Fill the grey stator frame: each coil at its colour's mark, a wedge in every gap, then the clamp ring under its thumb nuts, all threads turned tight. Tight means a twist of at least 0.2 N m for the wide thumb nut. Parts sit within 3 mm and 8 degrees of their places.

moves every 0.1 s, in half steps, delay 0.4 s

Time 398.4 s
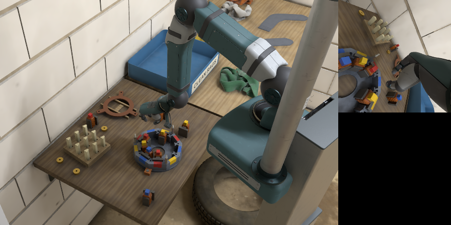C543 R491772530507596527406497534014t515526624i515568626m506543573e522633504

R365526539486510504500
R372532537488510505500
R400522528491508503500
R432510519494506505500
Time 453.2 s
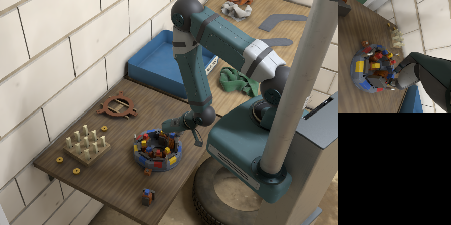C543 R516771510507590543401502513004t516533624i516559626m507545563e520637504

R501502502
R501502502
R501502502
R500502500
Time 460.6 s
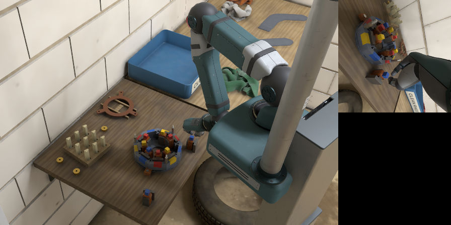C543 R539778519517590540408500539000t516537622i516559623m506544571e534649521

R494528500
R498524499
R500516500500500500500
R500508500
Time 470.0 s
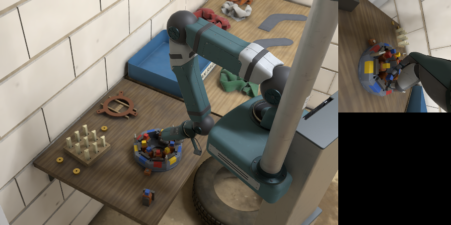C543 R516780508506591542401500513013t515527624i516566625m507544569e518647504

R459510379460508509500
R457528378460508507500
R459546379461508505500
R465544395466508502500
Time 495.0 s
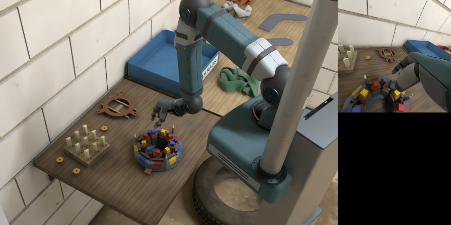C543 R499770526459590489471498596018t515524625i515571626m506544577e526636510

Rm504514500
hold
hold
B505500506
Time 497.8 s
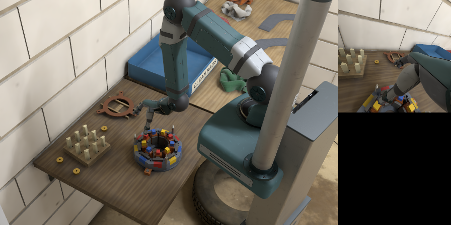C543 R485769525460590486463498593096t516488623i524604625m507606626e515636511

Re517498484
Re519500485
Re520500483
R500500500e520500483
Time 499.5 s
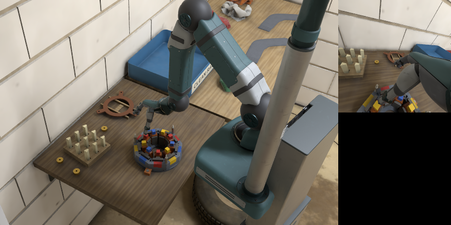C543 R485769525460590486463498593096t516488623i524604625m507606626e525636502

R379522478426572463500t500511500i500493499m500489500
R384520475437576454500t499512500i500490500m500488500
R410514479458562458500t500513500i500489500m500488500
R439508486476542468500t500511500i500489500m500488500
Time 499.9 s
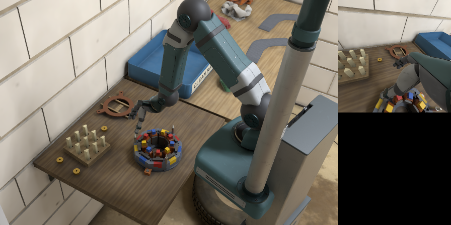C543 R476771523460587469479524595079t516501625i524594627m507597626e524635499

R471504493489522482500t500509500i500489500m500488500
Rt500508500i500488500m500487500
Rt500501499i500498499m500498499
Rt501514496i500492498m500493497
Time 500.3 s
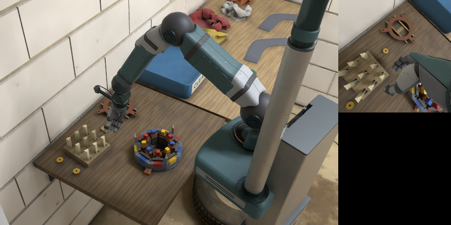C543 R453775517463579451535560572053t515515625i524583626m507583626e512646495

Rt500504499i500497499m500497499
Rt501516496i499490499m499490498
Rt502522492i499487497m499488496
Rt500499501i500501501m500501501
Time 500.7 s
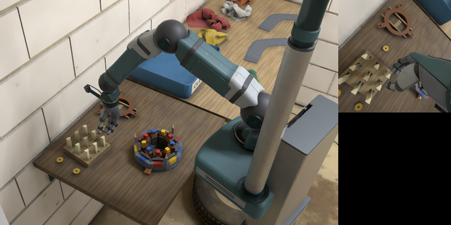C543 R449776516465580451547560565031t515524625i524571626m507570625e509651494

Rt499487504i501505502
R495508496
R492516491
R493526494
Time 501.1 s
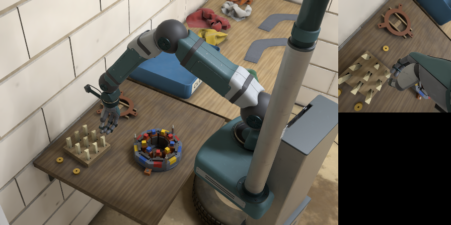C543 R449776516465580451547560565007t516540620i523562624m506561623e509650494

R496532499
R500530500
R500522500t500506500i500494500m500496501
R502510501
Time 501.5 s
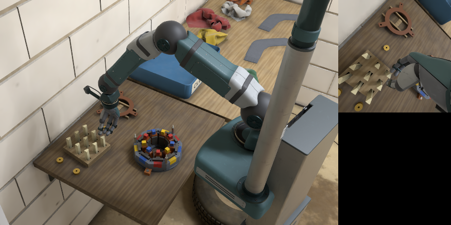C543 R448778516465580451547560565023t515528624i524567626m506566625e508652494

R503504503i500494500m500495500
R503500505500502500500t500505500i500494500m500494500
R501500502t500499500i500494500m500494500
Ri500493500m500494500
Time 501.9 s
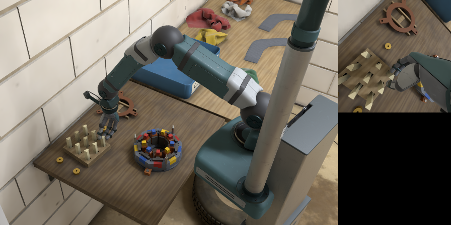C543 R448783515465580451547560565023t515528624i524566626m506566625e507656495

Ri500493499m500494499
Ri499493499m500494499
Rt500503499i499496499m500496499
Rt500507499i499497499m500498499
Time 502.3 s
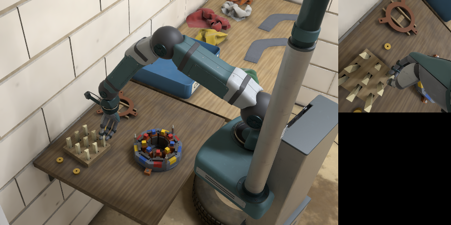C543 R448784516465580451547560564012t515532625i524559626m506559626e507657495

hold
R500498500
R500490500
R500482500
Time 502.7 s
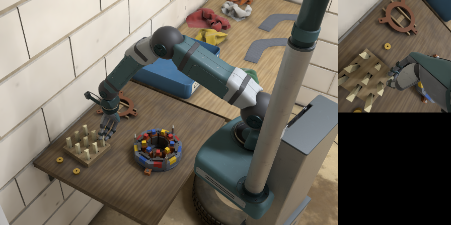C543 R448784516465580451547560564010t515529625i524553626m506554626e507657495

R500474500
R504468499
R521460494500504500500
R544454486500512500500
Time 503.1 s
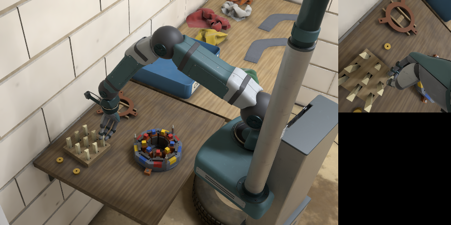C543 R448783516465580451547560564009t515531625i525554626m506555626e507656495

R580436476500520500500
R610422466500526500500
R627438461500530500500
R627468459500532500500
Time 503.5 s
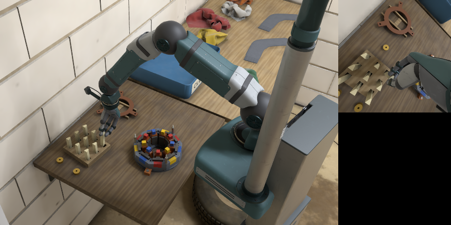C543 R450777515464580452548560564008t515531625i525554626m506555626e509650494

R613502463499530498500
R595522470499526498500
R560524482499516498500
R526518491
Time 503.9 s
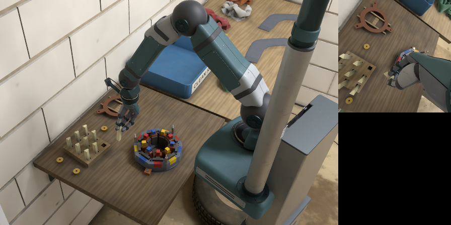C543 R470763509455580460558560555008t515531625i525554626m506555626e523630489

R507512498
R501508498500500500500
R500504500
hold
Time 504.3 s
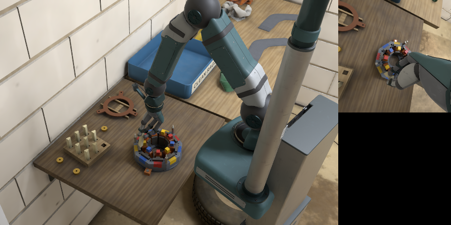C543 R490765504449580468567560543008t515531625i525554626m506555626e529625488

hold
hold
hold
R499508504496502493500
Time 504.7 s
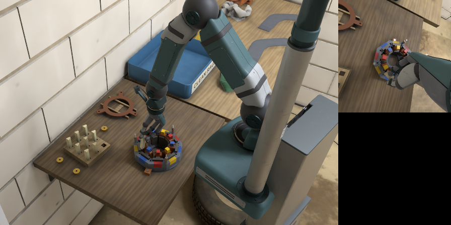C543 R490767503449580468567560543008t515531625i525554626m506555626e528626488

R498516508493504488500
R498518508
R503514505499504498500
R509510505
R511508505500504500500
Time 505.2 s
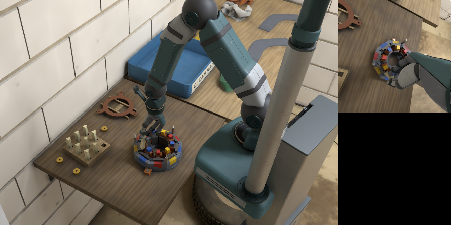C543 R490768504451581467570559541008t515531625i525554626m506555626e527626489

R511506505
R509506505500502500500
R506512502
R500518500
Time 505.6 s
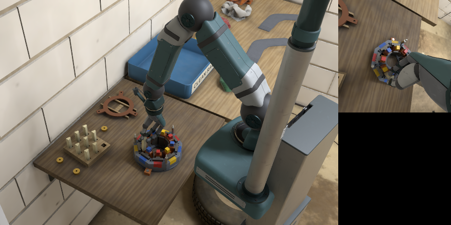C543 R491771505452581467572558538008t515531625i525554626m506555626e525629491

R496522499
R494522498500498500500
R494514498
hold
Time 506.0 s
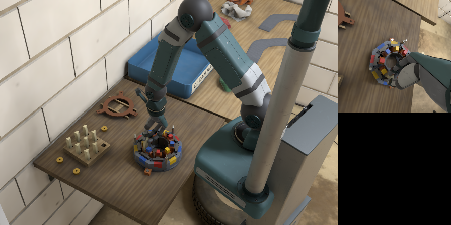C543 R493773506452581468573558537008t515532625i525554626m506555626e525630492

hold
hold
Rt501503499i499498499m500500499
R500500500t501500499i500505500m500505500
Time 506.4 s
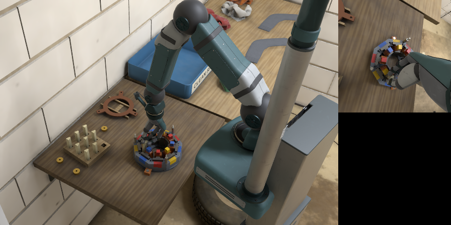C543 R492777505452582467572558538008t515532625i525554626m506555626e522634494

Rt500496499i500510500m500510500
Rt500495500i500508499m500511500
Ri500511499m500509500
Ri500509499m500506500
Ri499509500m500502500
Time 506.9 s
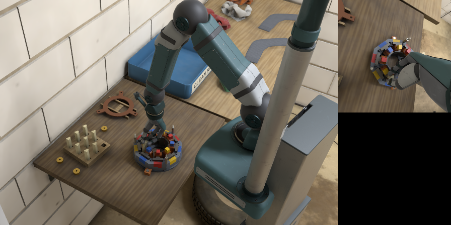C543 R492777505452581467572558538009t515532624i524555626m506556625e522634494

Ri499502500
R502500501i500498501m500499500
R507498504500502500500
R509498505
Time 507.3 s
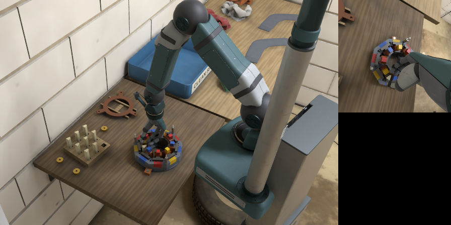C543 R492777505452581467572558538024t515527624i524567625m506567625e522634494

R505498504500502500500i500499500
hold
hold
hold
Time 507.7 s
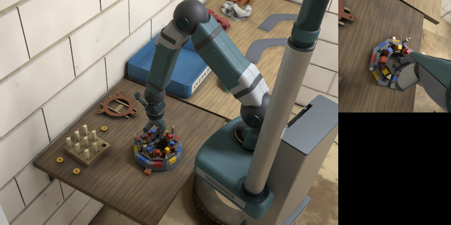C543 R492777506452582468573558538026t515527624i524568626m506567625e522633494

R485480500500496500500
R466458500499490502500
R429440501501480502500
R393438501501472504500
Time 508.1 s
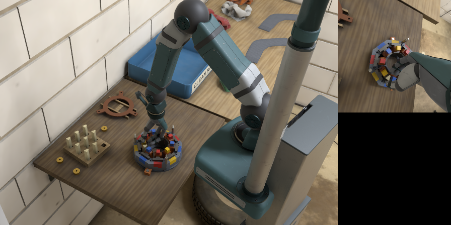C543 R493777506452582468573558537025t515527624i524567626m506567625e523633494

R367462504501468504500
R361496504501466504500
R361532504503468505500
R369554504502470507500
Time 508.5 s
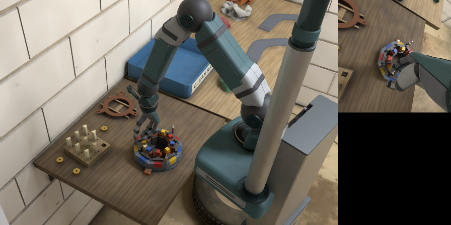C543 R482767506454581464568558544025t515527624i524567626m506567625e524630490

R397556502503478505500
R430544502501486504500
R468524501
R491508502501498502500
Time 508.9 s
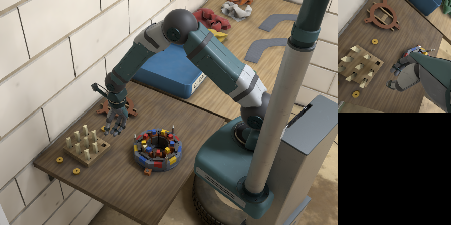C543 R454768506462580454554560559025t515527624i524567626m506567625e515638488

hold
hold
hold
hold
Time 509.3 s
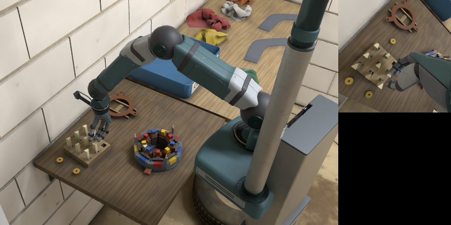C543 R441776506465580451547560565025t515527624i524567626m506567625e506652488

hold
R502508499
R502516499500498500500
R502528499
R500534500
R500530500
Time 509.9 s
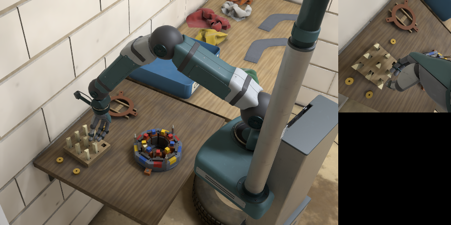C543 R441776506464580451547560565025t515527624i524567626m506567625e506652488

R500522500t500505500i500494500m500495500
R501510502
R503504505t500505500i500494500m500495500
Rt500505500i500494500m500495500
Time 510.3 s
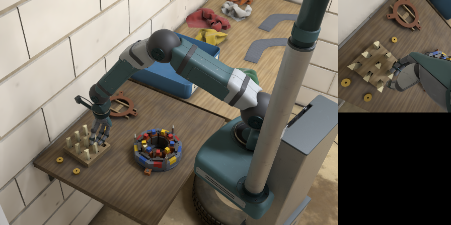C543 R441782506465580451546560565025t515527624i524567626m506567625e504656489

Rt500505500i500494500m500495500
Rt500500499i500494500m500495500
Rt500499500i499493500m500495500
Ri499493499m500495499
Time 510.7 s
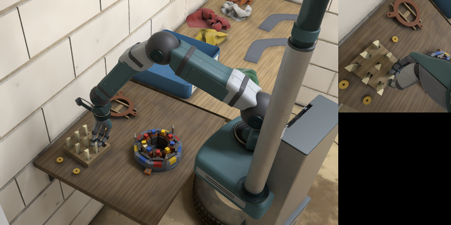C543 R442784507465580451546560565015t515532625i524561626m506562625e503658490

Rm500494500
Rm500494500
Rt501506499m500499500
R500498500t501509498i499496499m500499498
